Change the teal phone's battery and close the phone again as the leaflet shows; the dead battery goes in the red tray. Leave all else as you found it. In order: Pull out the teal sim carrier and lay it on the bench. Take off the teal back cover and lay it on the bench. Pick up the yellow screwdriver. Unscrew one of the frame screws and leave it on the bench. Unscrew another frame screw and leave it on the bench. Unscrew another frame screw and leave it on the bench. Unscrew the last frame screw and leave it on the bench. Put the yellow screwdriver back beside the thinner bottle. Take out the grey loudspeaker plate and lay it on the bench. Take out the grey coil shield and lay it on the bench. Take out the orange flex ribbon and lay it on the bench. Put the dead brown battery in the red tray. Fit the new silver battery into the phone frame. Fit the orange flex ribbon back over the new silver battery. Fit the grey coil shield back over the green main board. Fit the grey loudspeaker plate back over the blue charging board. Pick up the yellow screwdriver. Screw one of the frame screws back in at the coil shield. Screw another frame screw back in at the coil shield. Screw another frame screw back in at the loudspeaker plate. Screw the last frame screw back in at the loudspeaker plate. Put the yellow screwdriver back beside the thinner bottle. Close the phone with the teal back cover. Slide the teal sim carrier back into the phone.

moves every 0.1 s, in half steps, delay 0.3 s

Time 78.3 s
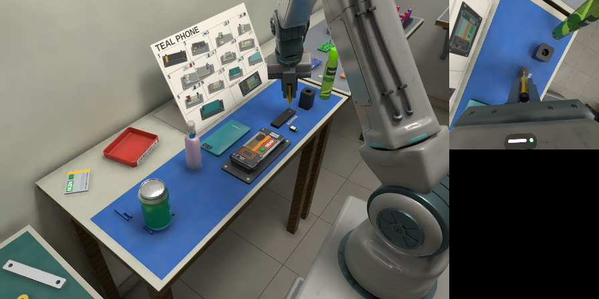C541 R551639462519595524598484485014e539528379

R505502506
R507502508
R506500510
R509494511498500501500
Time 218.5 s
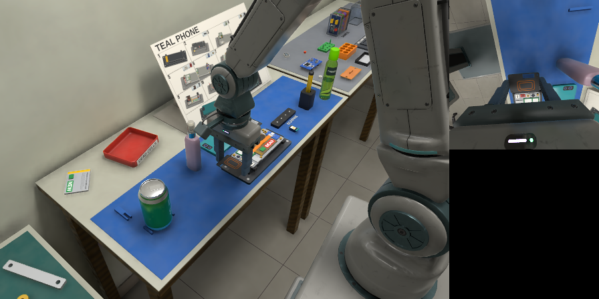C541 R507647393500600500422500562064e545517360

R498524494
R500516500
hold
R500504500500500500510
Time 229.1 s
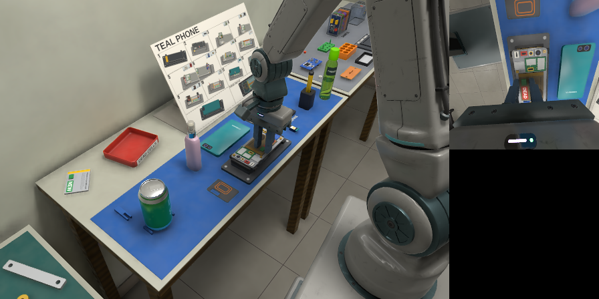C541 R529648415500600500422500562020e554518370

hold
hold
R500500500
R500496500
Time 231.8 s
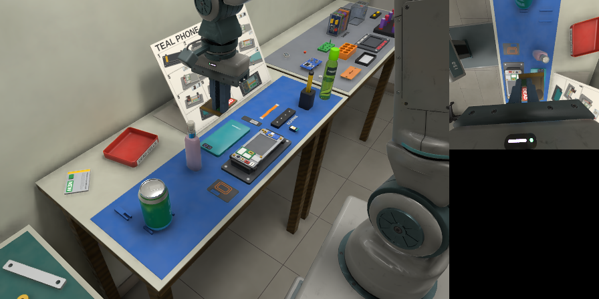C541 R497612408500600500416500554010e555513355

R390510507498490501500e424540534
R392520509498490501500
R398540513500492500500
R408558518501492502500
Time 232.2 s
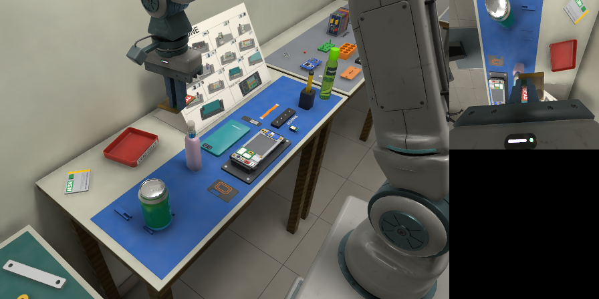C541 R474612409501600499413501548010e541520363

R426576521500494503500
R439588524500494503500
R454594526
R464594526500498500500
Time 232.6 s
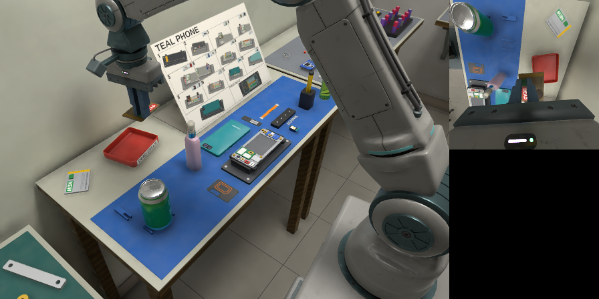C541 R455623412501600499410501543010e525532371

R473580521500498500500
R480564517
R488540510501498502500
R492524507
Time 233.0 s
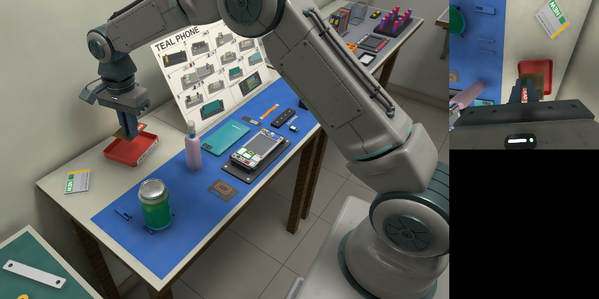C541 R446643418501600498409502541010e515545378

R497510503
R498504501
hold
hold
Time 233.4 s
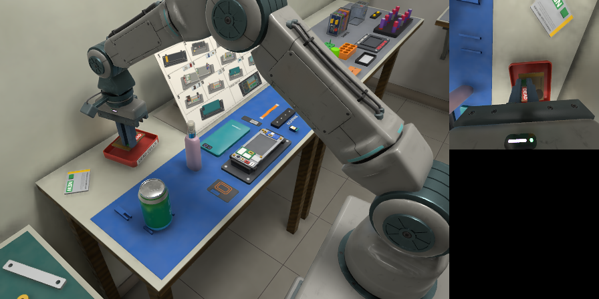C541 R445648419500600499409501540010e513550380

hold
R505508493
R509520489
R508530491
R505534496
R500530500
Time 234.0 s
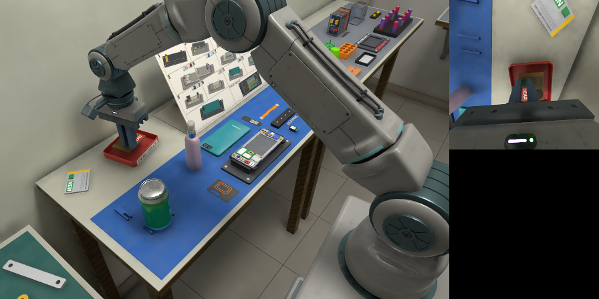C541 R446650418500600499409501541010e513549380

R500520500
R500508500
hold
hold
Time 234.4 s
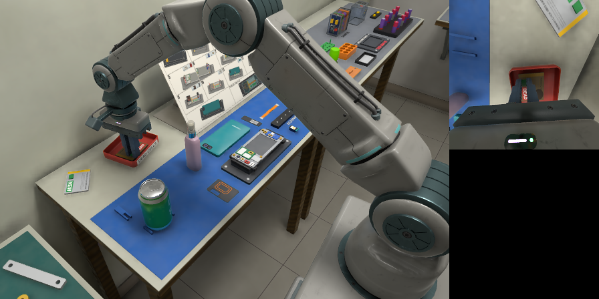C541 R446655417500600499409501541010e511551380

R502502499
R500500500499500498510
hold
hold
hold
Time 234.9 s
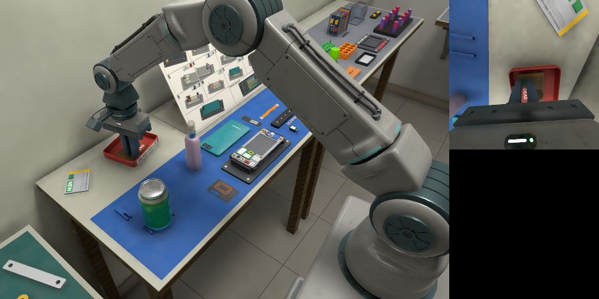C541 R446655417500600499409501541020e512551380

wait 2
R500490500
R499478498500504500500
R492466494500518500500
R482466489500536500500
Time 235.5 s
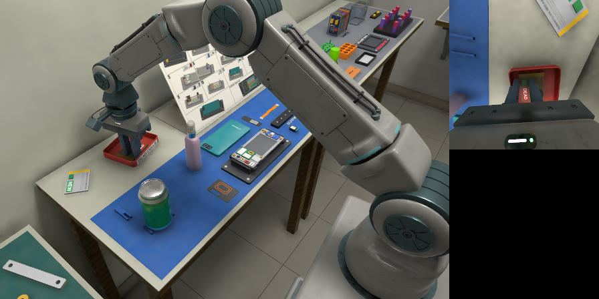C541 R446655417501600499409501541020e512551380

R472474482500558500500
R463486479500576497500
R459492477500586497500
R458496475502588499500
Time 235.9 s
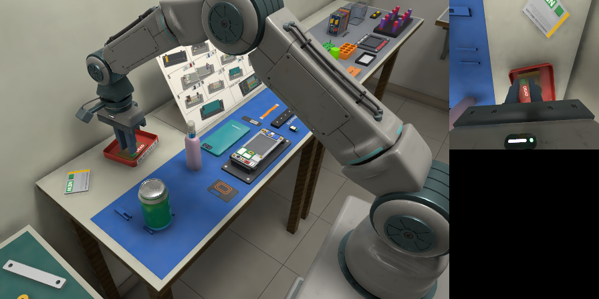C541 R443649415500600499421501561020e511549377

R459496474502588499500
R459498474502588499500
R458500475502590499500
R458500475500590500500
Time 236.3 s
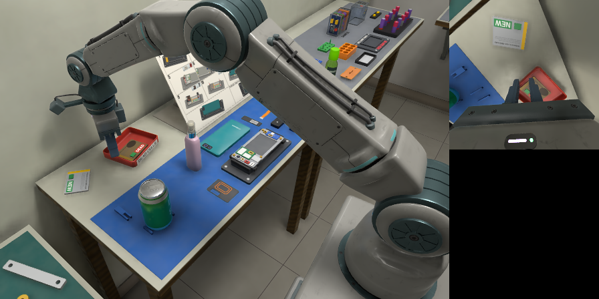C541 R434647410500600499471501596020e504553370

R458502475500590500500
R458504475502588499500
R458508475502588499500
R459510477500588500500
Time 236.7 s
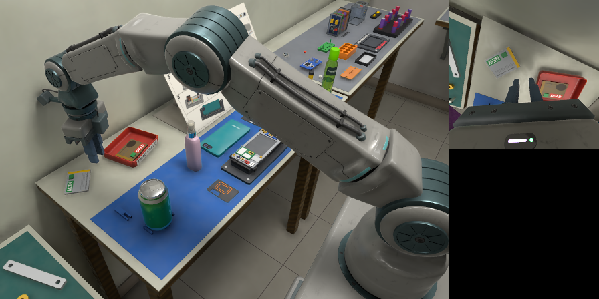C541 R426647405500600500533500594020e498559364

R461512479501586502500
R463512479500578500500
R470512481500566500500
R477512485500552500500
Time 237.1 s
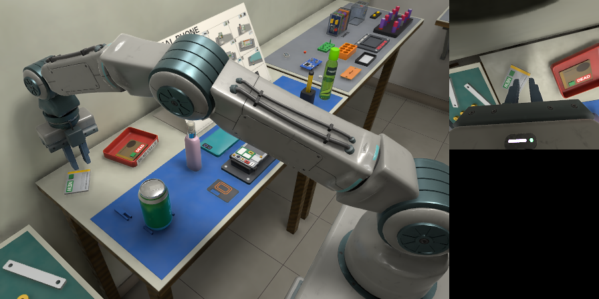C541 R417649401500600500582500558020e492568360

R487510490500532500500
R492510497500516500500
R497508500500506500500
hold
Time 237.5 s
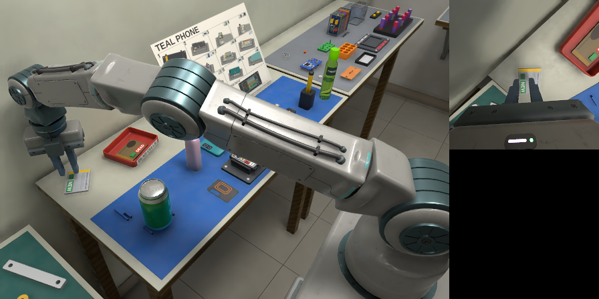C541 R412651397500600500597500523020e489575358

hold
hold
hold
hold
hold
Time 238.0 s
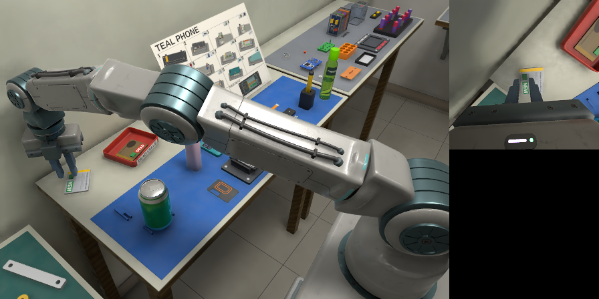C541 R412653397500600500598500521020e489576358

R501508504
R502516506
R502520506
R500518503
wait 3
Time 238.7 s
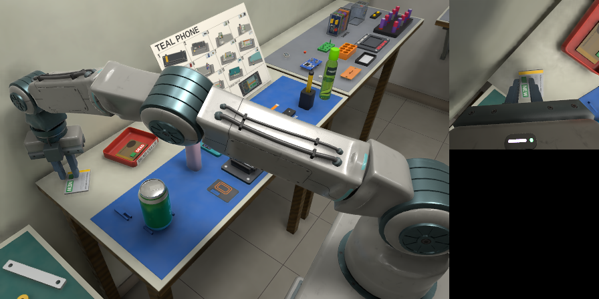C541 R412655398500600501598500521020e488577359

R500502500500500500480
hold
hold
hold
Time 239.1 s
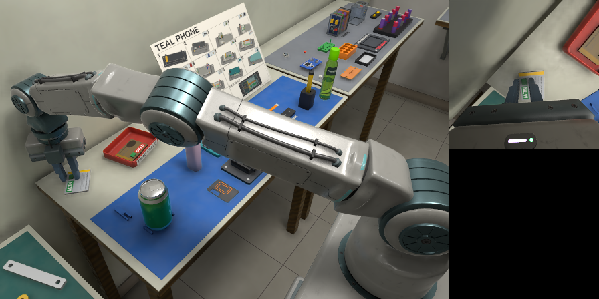C541 R412656398500600501598500521012e488578359

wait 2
R506492500500498500500e501490492
R513480502500494500500
R530460504500484500500
R548446507500472500500
R565436505500464500500
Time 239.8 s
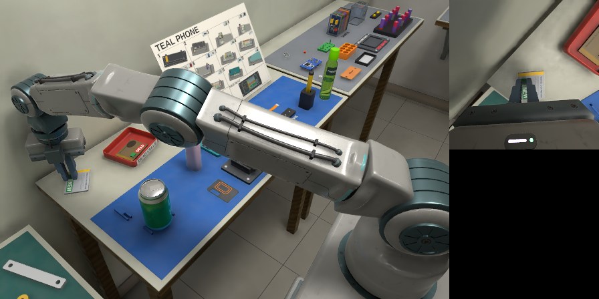C541 R412656398500600501598500522010e489576358

R575434504500460500500
R584444499500456500500
R590458491500452500500
R594476480500452500500
